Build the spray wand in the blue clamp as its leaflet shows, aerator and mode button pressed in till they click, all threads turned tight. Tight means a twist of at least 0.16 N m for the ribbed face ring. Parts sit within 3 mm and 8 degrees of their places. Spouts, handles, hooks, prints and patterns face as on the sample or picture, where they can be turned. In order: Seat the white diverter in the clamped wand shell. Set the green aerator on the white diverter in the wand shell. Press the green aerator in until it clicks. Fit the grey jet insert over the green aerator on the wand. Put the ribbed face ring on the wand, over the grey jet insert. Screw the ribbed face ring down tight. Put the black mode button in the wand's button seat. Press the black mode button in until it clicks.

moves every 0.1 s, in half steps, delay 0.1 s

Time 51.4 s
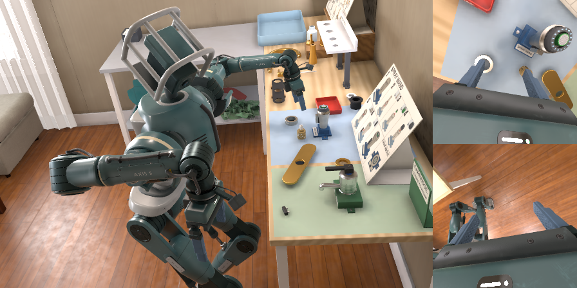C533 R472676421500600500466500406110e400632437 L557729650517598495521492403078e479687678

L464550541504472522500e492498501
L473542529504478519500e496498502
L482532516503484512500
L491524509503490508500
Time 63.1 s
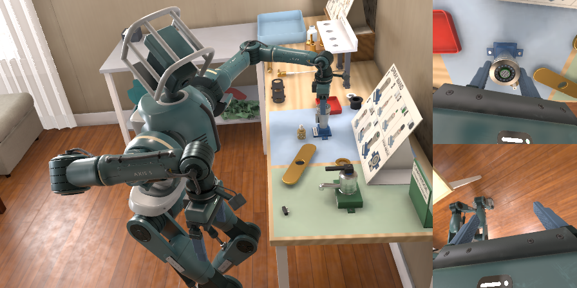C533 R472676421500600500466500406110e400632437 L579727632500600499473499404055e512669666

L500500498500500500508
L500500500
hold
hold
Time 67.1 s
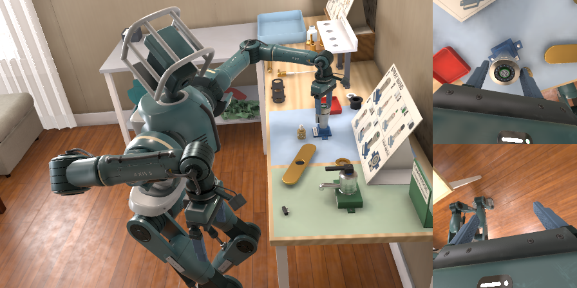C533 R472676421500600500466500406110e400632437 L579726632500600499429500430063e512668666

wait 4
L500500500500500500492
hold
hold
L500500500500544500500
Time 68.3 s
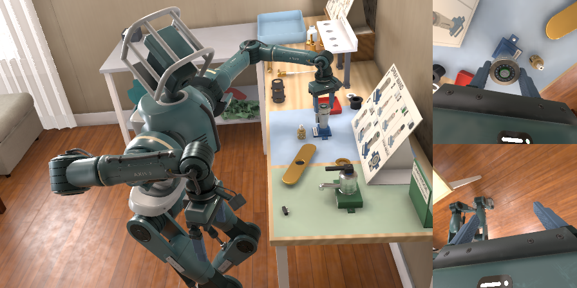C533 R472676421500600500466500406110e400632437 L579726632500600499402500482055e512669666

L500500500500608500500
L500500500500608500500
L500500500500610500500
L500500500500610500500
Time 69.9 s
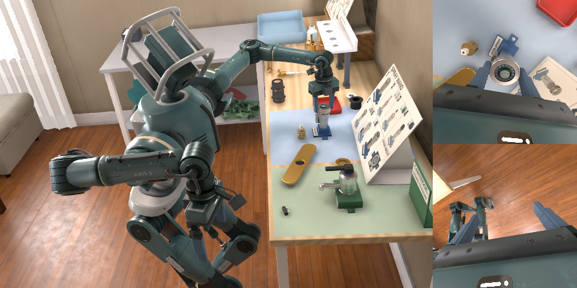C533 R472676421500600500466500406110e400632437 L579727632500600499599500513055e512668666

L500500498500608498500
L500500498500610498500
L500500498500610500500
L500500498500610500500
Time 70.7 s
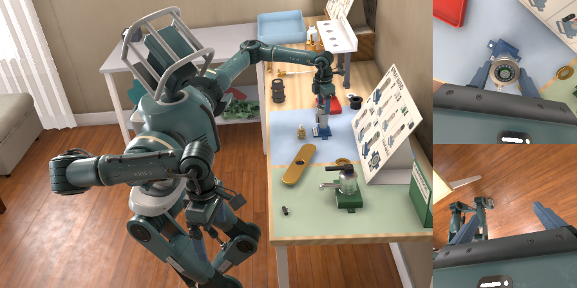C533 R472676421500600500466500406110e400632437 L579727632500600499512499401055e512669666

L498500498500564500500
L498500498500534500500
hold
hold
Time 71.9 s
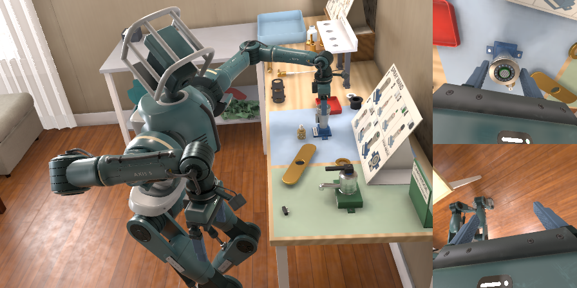C533 R472676421500600500466500406110e400632437 L579727632501600499494499400063e512669666

L500500500500392502500
L500498500500392500500
L500500500500390500500
L500500500500390500500
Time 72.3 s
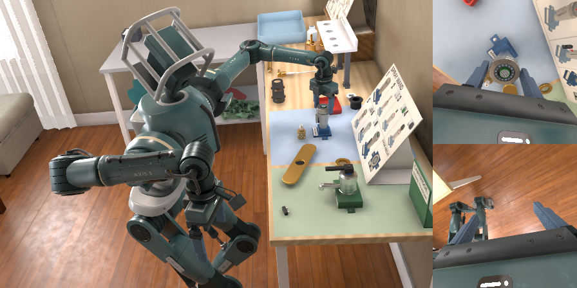C533 R472676421500600500466500406110e400632437 L579727632500600499566499425063e512668666

L500502500500392500500
L500500500500392500500
L500500500500392500500e502496498
L500500500500390500500
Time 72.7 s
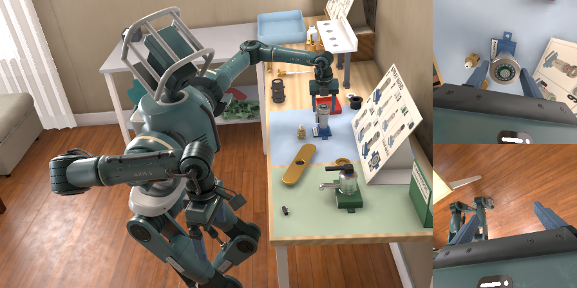C533 R472676421500600500466500406110e400632437 L579727632500600499600500495063e512669666

L500500500500390500500
L500500502500392500500
L500500502500392500500
L500500500500390500500e498494500
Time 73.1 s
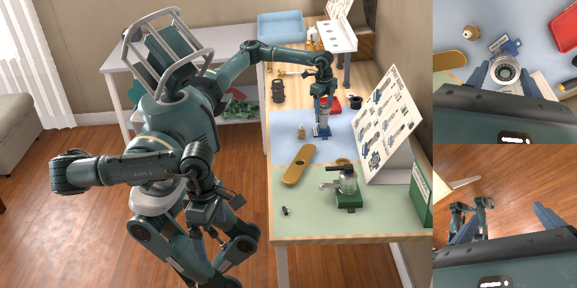C533 R472676421500600500466500406110e400632437 L579727632500600499574501568063e512669666

L500500500500390500500
L502500498500392498500
L500500500500392500500
L500500500500392500500
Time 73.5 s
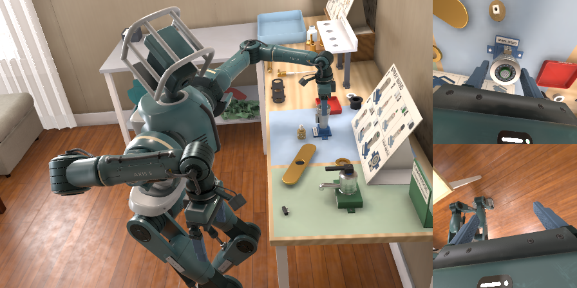C533 R472676421500600500466500406110e400632437 L579727632500600499503501600063e512668666

L500500500500392500500
L500500500500390500500e498494500
L500500500500390500500
L500500500500392500500
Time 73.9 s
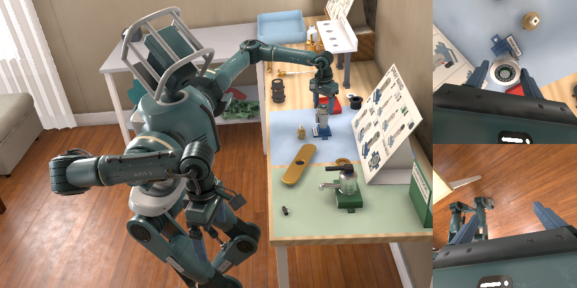C533 R472676421500600500466500406110e400632437 L579727632500600499431501572063e512668666

L500500500500392500500
L500500500500390500500
L500500500500390500500
L500500500500392500500e502496498
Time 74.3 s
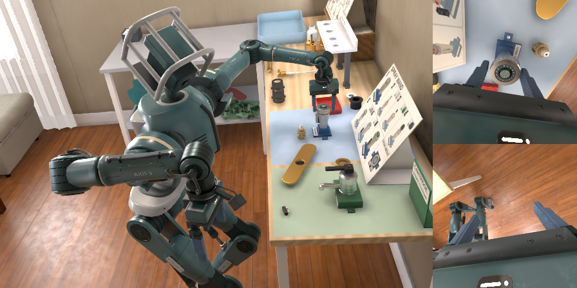C533 R472676421500600500466500406110e400632437 L579727632500600499400500501063e512668666

L500500500500394500500
L500500500498414500500
L498500500500436500500
L500500500500466500500
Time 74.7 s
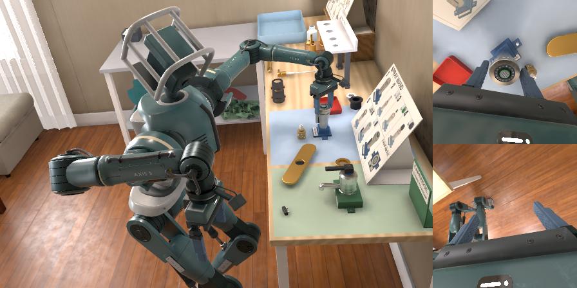C533 R472676421500600500466500406110e400632437 L579727632500600499422499438063e512668666

L500500500500488500500
hold
L500500500500500500485
hold
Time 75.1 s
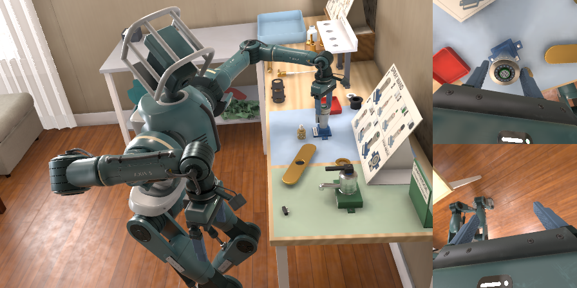C533 R472676421500600500466500406110e400632437 L579727632500600499429500430063e512668666

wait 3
L500500500500500500492
hold
hold
L500500500500544500500
L500500500500590500500
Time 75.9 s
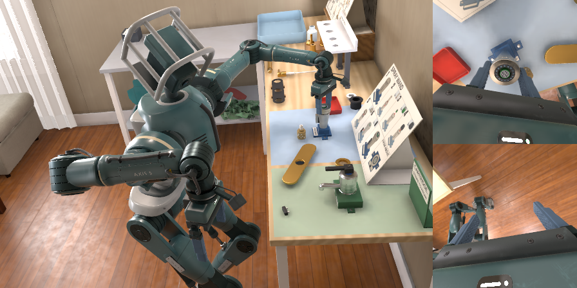C533 R472676421500600500466500406110e400632437 L579727632500600499427500432055e512668666

L500500500500608500500e498494500
L500500500500608500500
L500500500500610500500
L500500500500610500500
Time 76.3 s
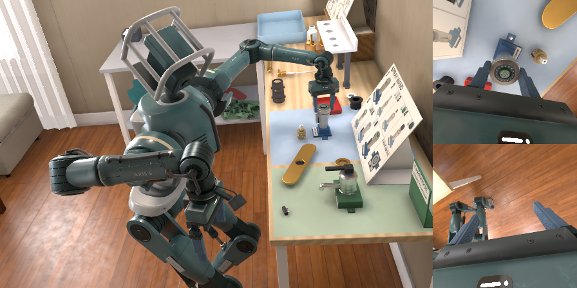C533 R472676421500600500466500406110e400632437 L579727632500600499400500503055e512668666

L500500500500608500500
L500500500500608500500
L500500500500610500500
L500500500500610500500e502498498
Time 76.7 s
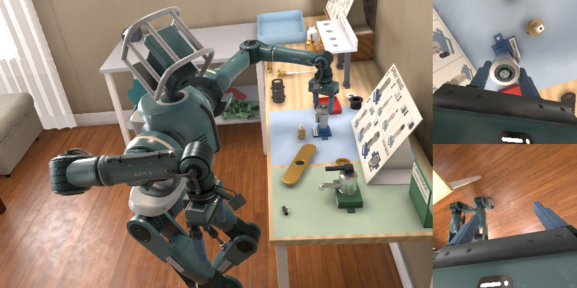C533 R472676421500600500466500406110e400632437 L579727632500600499432501573055e512669666

L502500500500610500500
L502500500500608500500
L502500498500608498500
L502500498500610498500e498494500
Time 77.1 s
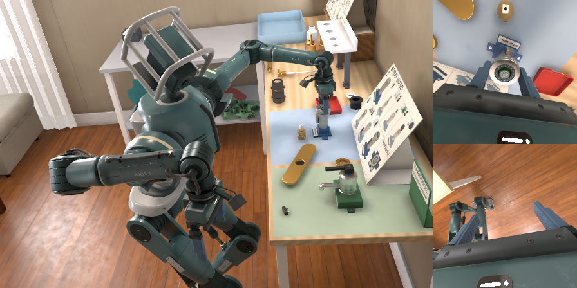C533 R472676421500600500466500406110e400632437 L579727632500600499504501600055e512669666

L502500498500610498500
L502500498500610500500
L500500498500610500500
L500500498500608498500
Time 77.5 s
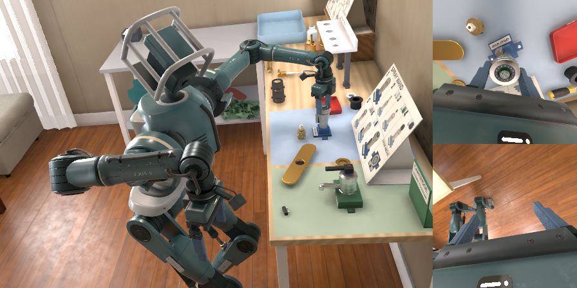C533 R472676421500600500466500406110e400632437 L579727632500600499575501567055e512668666

L500500498500608498500
L500500498500610498500
L500500498500610498500
L500500498500610498500e498494500
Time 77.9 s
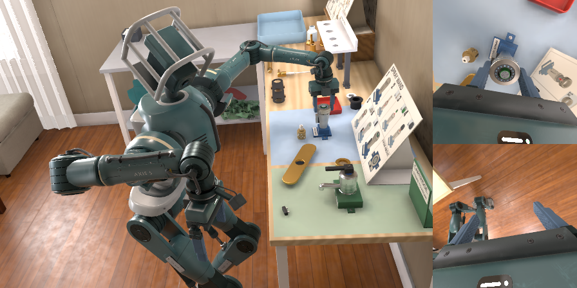C533 R472676421500600500466500406110e400632437 L579727632500600499600500494055e512669666

L500500498500610500500
L500500498500610500500
L500500498500608500500
L500500498500608500500
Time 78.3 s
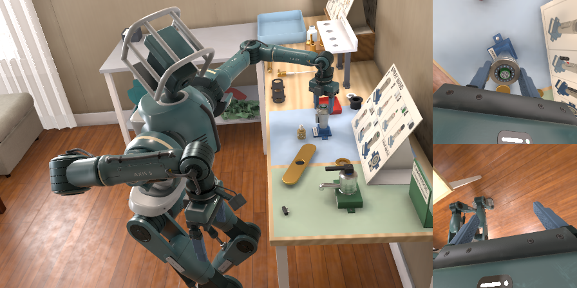C533 R472676421500600500466500406110e400632437 L579727632500600499565500424055e512668666

L500500498498610500500
L500500498498606500500
L498500498500586500500
L498500498500564500500
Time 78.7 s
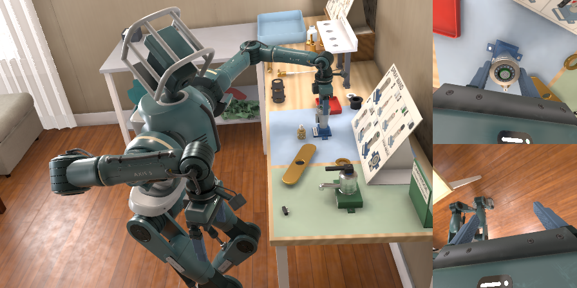C533 R472676421500600500466500406110e400632437 L579727632500600499494499400055e512669666

L500500498498536500500
hold
hold
hold
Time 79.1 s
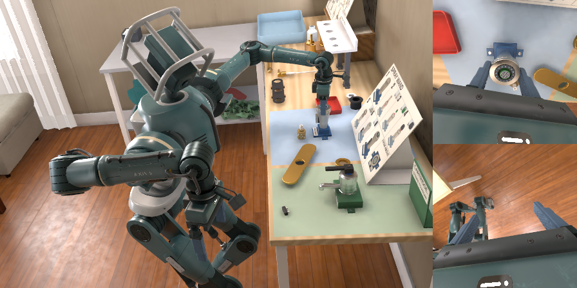C533 R472676421500600500466500406110e400632437 L579727632500600499472499404055e512670666

L498500498498500500510
L498500498500500500508e498492500
L500500500
hold
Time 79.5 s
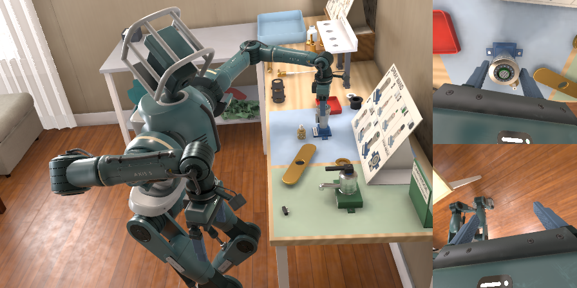C533 R472676421500600500466500406110e400632437 L579727632500600499472500404063e512669666

L500500502498476500500
L500500502498434500500
L500500502500402500500
L500500500500392500500
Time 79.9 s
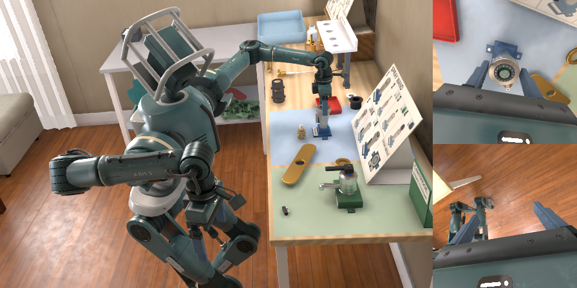C533 R472676421500600500466500406110e400632437 L579727632500600499503499400063e512669666

L500500500500392500500
L500500500500390500500
L500500500500390500500e502496498
L500500500500392500500
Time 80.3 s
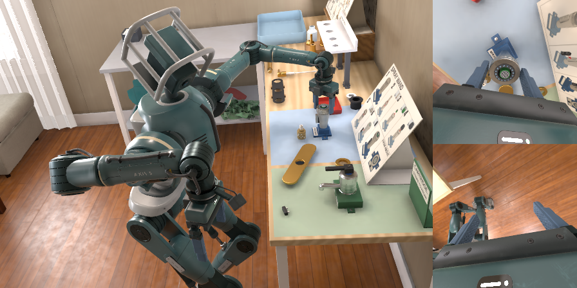C533 R472676421500600500466500406110e400632437 L579727632500600499574499432063e512669666

L500500500498390500500
L500500500500390500500
L500500500500390500500e498494500
L500500500500390500500
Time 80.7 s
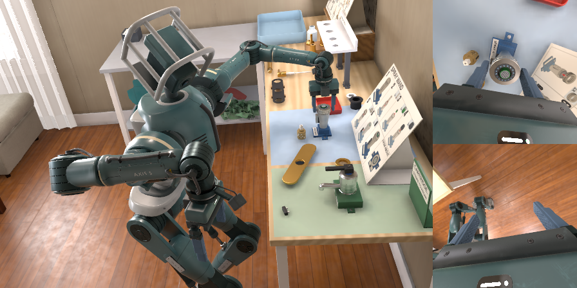C533 R472676421500600500466500406110e400632437 L579727632500600499600500505063e512669666

L500500500500392500500
L500500500500392500500
L500500500500390500500
L500500500500390500500
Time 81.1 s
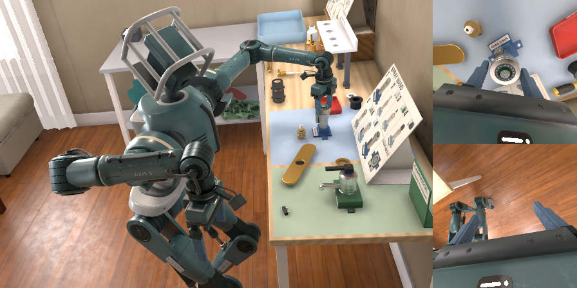C533 R472676421500600500466500406110e400632437 L579727632500600499566501575063e512669666

L500500500500392500500
L500500500500392500500e498494500
L500500500500390500500
L500498500500390500500
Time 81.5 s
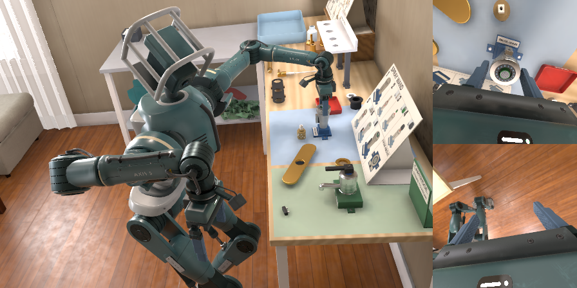C533 R472676421500600500466500406110e400632437 L579727632500600499493501600063e512669666

L500500500500392500500
L500500500500392500500
L500502500500390500500
L500500500500390500500e498494500
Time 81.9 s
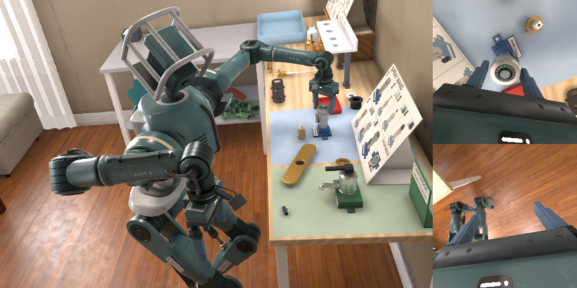C533 R472676421500600500466500406110e400632437 L579727632500600499424501565063e512669666

L500500500500392500500
L500498500500392500500
L500500500500390500500
L500502500500390500500
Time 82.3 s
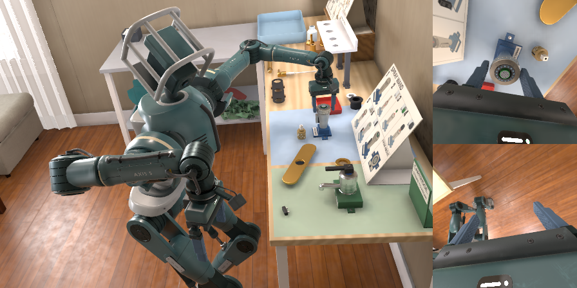C533 R472676421500600500466500406110e400632437 L579727632500600499400500491063e512668666

L500500500500404500500
L500500500500424500500
L500500500500452500500e498492500
L500500500500478500500
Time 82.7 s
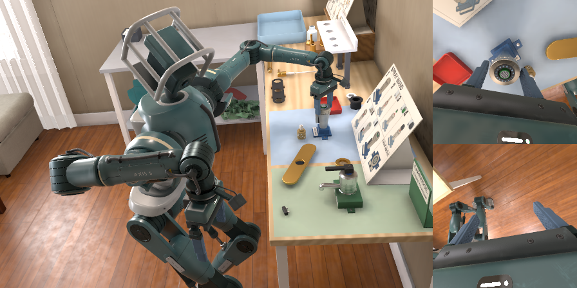C533 R472676421500600500466500406110e400632437 L579727632500600499426500433063e512669666

hold
hold
L500500500500500500485
hold
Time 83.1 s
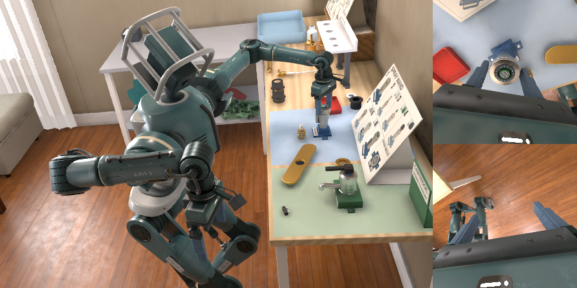C533 R472676421500600500466500406110e400632437 L579727632500600499429500429063e512668666

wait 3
L500500500500500500492
hold
hold
L500500500500544500500
L500500500500590500500
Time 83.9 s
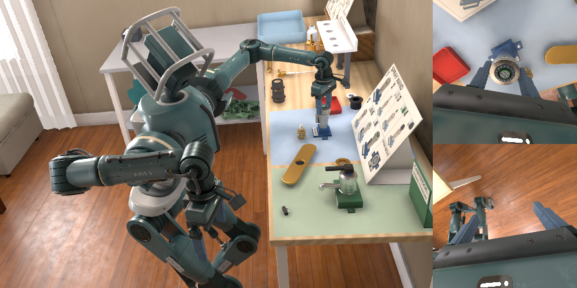C533 R472676421500600500466500406110e400632437 L579727632500600499429500429055e512668666

L500500500500608500500
L500500500500608500500
L500500500500610500500
L500500500500610500500
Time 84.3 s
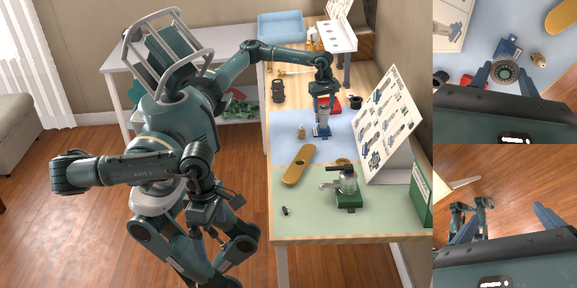C533 R472676421500600500466500406110e400632437 L579727632500600499400500492055e512668666

L500500500500610500500e498492500
L500500500500608500500
L500500500500608500500
L502500500500610500500
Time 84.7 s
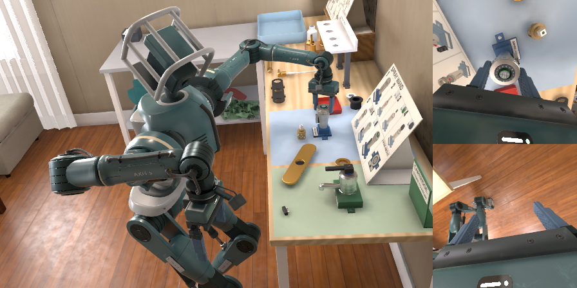C533 R472676421500600500466500406110e400632437 L579727632500600499425501566055e512668666

L502500500500610500500
L502500500500610500500
L502500500500610500500
L502500498500610498500
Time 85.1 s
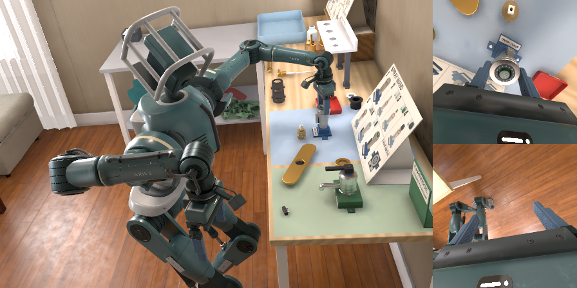C533 R472676421500600500466500406110e400632437 L579727632500600499494501600055e512669666

L502500498500608498500
L502500498500610498500e498494500
L502500498500610498500
L502500498500610498500
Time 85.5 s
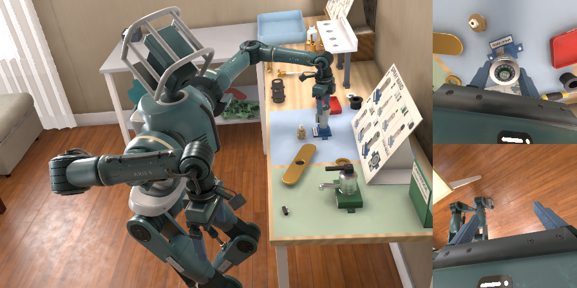C533 R472676421500600500466500406110e400632437 L579727632500600499567501574055e512669666

L500500498500610498500
L500500498500610498500
L500500496500610498500
L500500496500610498500
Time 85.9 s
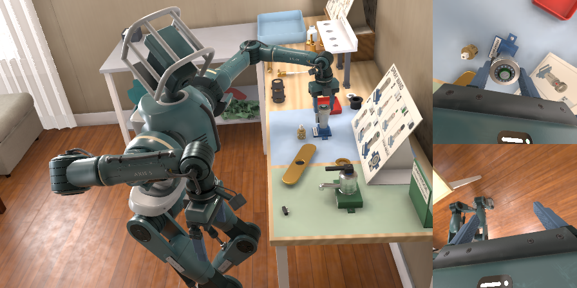C533 R472676421500600500466500406110e400632437 L579727632500600499600500504055e512669666

L500500496500610500500e498496500
L500500498498608500500
L500500498498608500500
L498500498500610500500
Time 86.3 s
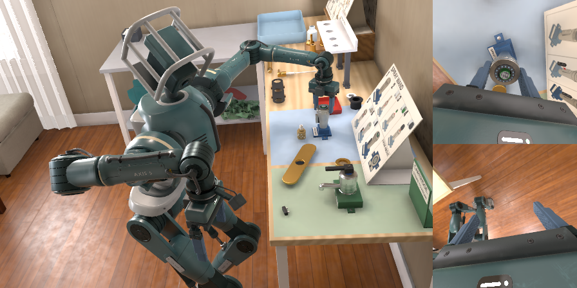C533 R472676421500600500466500406110e400632437 L579728632500600499573499431055e512669666

L498500498500610500500
L498500498500606500500
L498500498500588500500e498494500
L498500498500564500500
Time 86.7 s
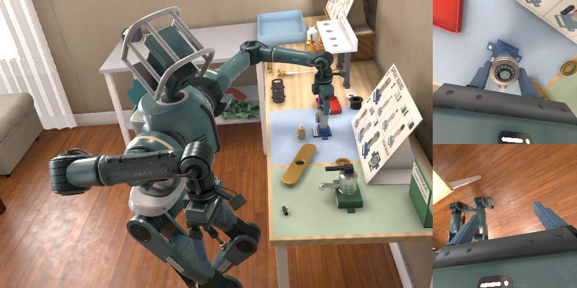C533 R472676421500600500466500406110e400632437 L579728632500600499502499400055e512670666

L498500498500534500500
L498500498500512500500
hold
hold
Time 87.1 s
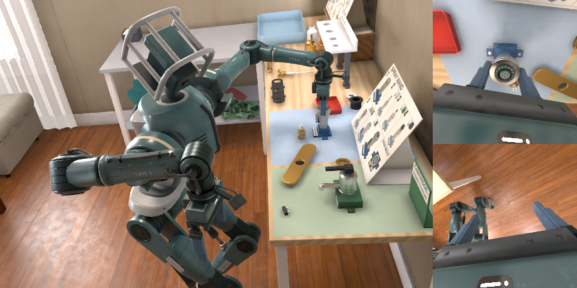C533 R472676421500600500466500406110e400632437 L579728632501600499473499404055e512669666

L498500500500500500510
L498500500500500500508
hold
L500500500
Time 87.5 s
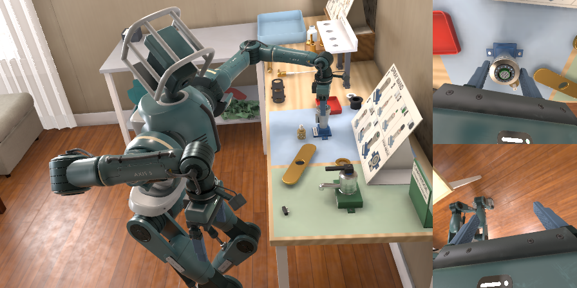C533 R472676421500600500466500406110e400632437 L579728632501600499472499404063e512669666

L500500500500474500500
L500500500500432500500
L500500500500400502500
L500500500498388500500
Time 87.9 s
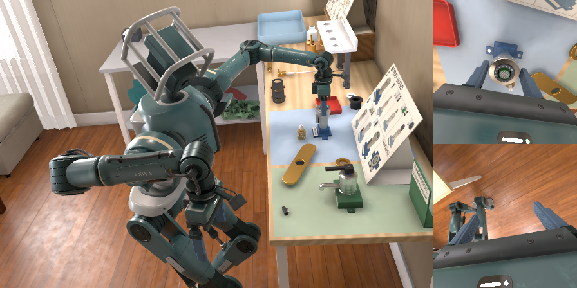C533 R472676421500600500466500406110e400632437 L579728632501600499494499400063e512669666

L500500500500386500500
L500502500500388500500e498494500
L502500500500388500500
L500498500500388500500
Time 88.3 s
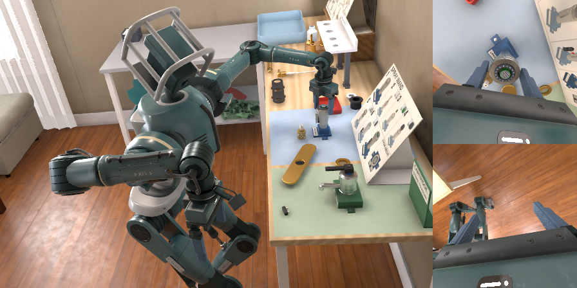C533 R472676421500600500466500406110e400632437 L579728632500600499569499427063e512669666

L500500500500386500500
L500502500500386500500
L500500500500388500500
L500498500500388500500
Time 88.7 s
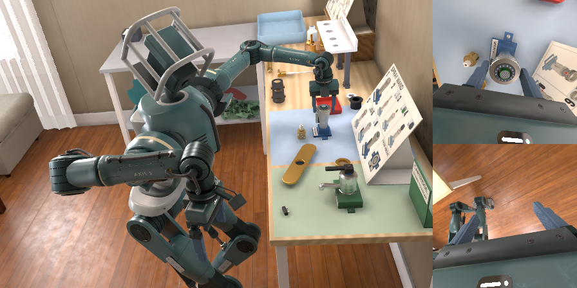C533 R472676421500600500466500406110e400632437 L579728632500600499600500501063e512669666

L500500500500386500500e498494500
L500502500500388500500
L500500500500388498500
L500500500500388500500
